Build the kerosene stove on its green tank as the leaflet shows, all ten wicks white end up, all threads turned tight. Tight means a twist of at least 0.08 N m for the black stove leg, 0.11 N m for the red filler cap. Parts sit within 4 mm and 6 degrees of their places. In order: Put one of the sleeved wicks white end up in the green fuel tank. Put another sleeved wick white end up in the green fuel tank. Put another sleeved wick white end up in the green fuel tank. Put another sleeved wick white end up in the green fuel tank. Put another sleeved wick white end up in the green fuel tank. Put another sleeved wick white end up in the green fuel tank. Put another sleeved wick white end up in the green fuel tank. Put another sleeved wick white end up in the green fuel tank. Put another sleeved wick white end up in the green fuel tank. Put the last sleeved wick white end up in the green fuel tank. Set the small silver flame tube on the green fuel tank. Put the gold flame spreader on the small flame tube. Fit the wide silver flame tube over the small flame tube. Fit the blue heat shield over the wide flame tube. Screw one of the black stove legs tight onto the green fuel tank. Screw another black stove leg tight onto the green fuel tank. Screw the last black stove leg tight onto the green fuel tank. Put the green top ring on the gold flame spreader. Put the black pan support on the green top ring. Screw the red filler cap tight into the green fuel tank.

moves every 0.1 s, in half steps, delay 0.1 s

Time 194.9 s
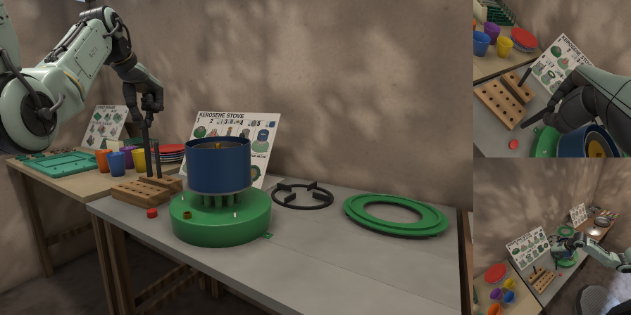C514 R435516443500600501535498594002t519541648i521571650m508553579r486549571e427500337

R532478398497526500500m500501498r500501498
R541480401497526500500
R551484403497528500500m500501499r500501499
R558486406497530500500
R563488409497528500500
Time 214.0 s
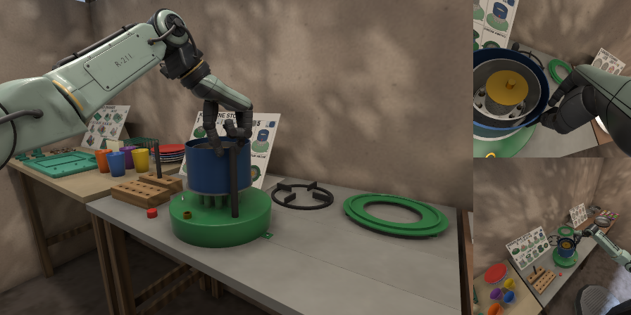C514 R495527399500600500593500538008t524537649i521577650m508552589r486548579e427503316

R507502477i499496499
R509502470i499494499
R506500465i499492499
R506498485500492500500i500491498
R510496523500478500500i500493499
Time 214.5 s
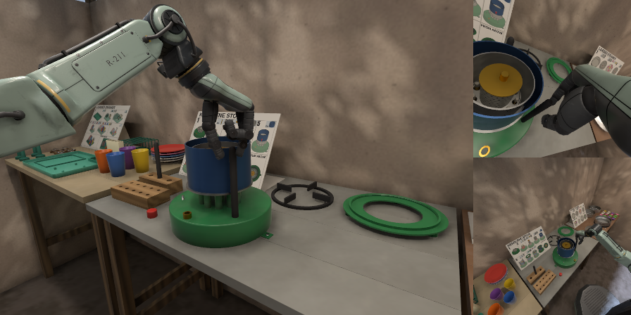C514 R496527393500600500592500538011t520536649i520579651m508552589r486548579e425503312

R513498538500468500500i500498499
R508498527500464500500
R502500506500462500500
R499498498502462499500i500502501
R500498497502472499500i500503501
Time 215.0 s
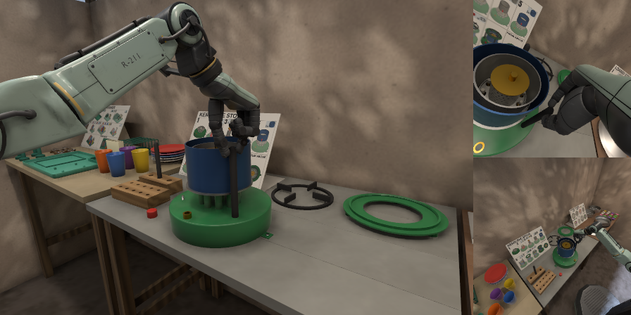C514 R499527398500600499578500563008t520535649i521574649m508552589r486548579e427503315

R500500500501488502500
hold
R501500502
hold
hold
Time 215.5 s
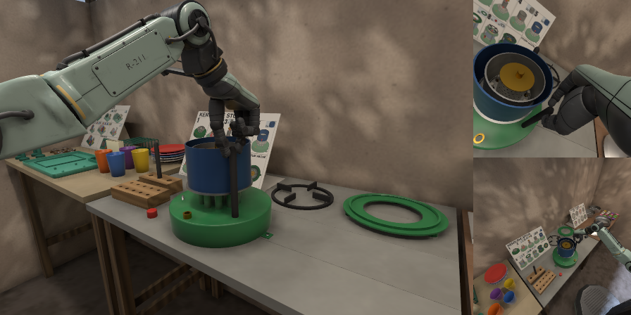C514 R498527398500600500569500572010t520535649i521576650m508552589r486548579e427503315

hold
R500500500
hold
hold
Rt500504500i500497500
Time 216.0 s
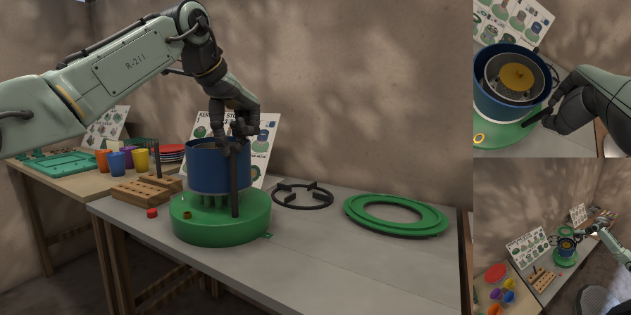C514 R498526398500600500569500572010t520535649i521576650m508552589r486548579e427503315

Rt500505500i500495500
Rt499505500i500495500
Rt499505500i500495500
Rt500503499i501496499
Rt501511496i502488496m500500497r500501498
Rt502519493i503481493m500499496r500500496
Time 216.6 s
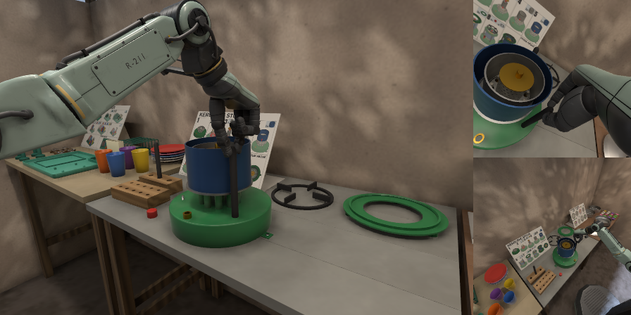C514 R498526398500600500569500572003t519540649i521573651m508552589r486548579e427503315

Rt502521493i503479492
R499500498500508500500i504479492m500500496r500500497
R500500500499522498500m500500496r500500497
R500500500499530498500t503521493m500500496r500500497
R498500501500532500500m500500496r500501497
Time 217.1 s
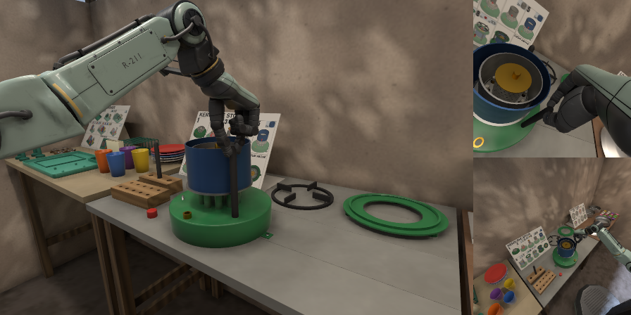C514 R499527398500600500577500564001t519541648i522571650m508552583r486548574e426503315

R500500500500534500500m500500496r500501497
R500500500500534500500
R500500500500534500500t506521493m500501497r500501497
R502500499497534500500
R502500499497534500500t508521493r500501498
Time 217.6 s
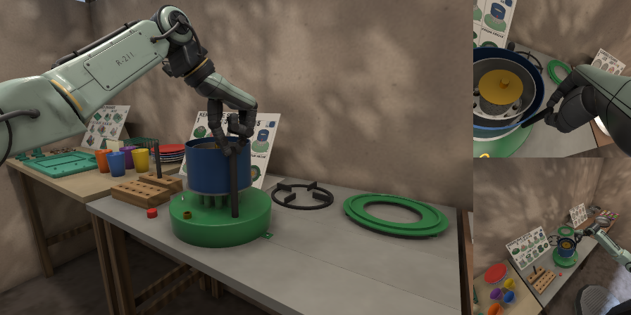C514 R498527398500600500593500536001t516542648i523570650m508552577r486550569e427503316

R500500500500534500500t509521493m500501499r500502499
R499500498500534500500
R500500497500532500500
R502500499498532501500
R500500500498534501500t511521493
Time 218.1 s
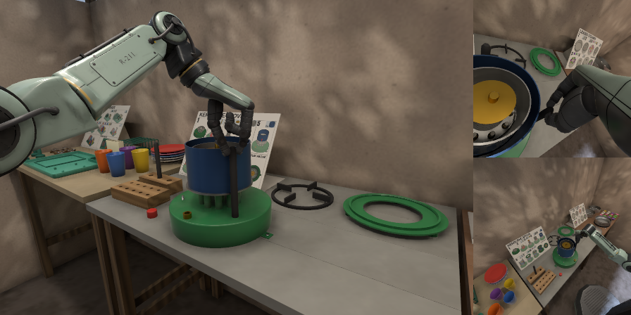C514 R498527398500600500600500505001t515542648i523570650m508554576r486552568e430503321

R500500500499528498500
Rt513521493i501481493
hold
hold
Rt507511497i502490497
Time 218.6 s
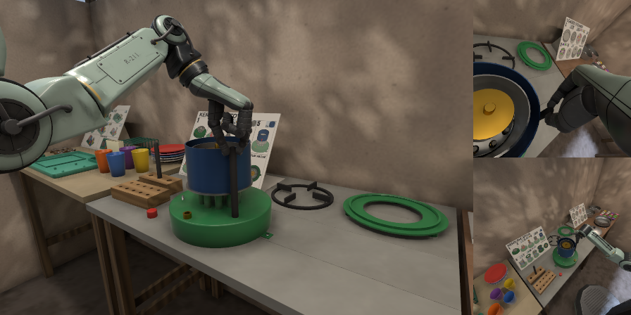C514 R498527398501600500600499490001t515541648i521570650m508554576r486552568e431502325

R499498498498496501500t499500500i501500500
R499500498498490501500
R500500500500484500500t500499500i501500500
R500500500500476500500i500500499
R500500500501468502500t500499500i500501500
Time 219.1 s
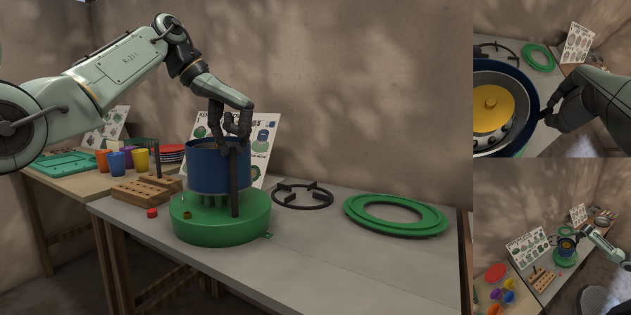C514 R498527398500600499600500500004t515539648i523572650m508554576r486552568e431502324

R500500500501466502500t500495499i499504499m500500501r500500501
R500500500500464500500t502495500i499506500m500499506r500498505
R500500500502464499500t503496500i498505500m500500507r500497508
R499500498502466499500t504499501i499502501m500500507r500497508
R500500500500466500500i499500500m499501505r500499506
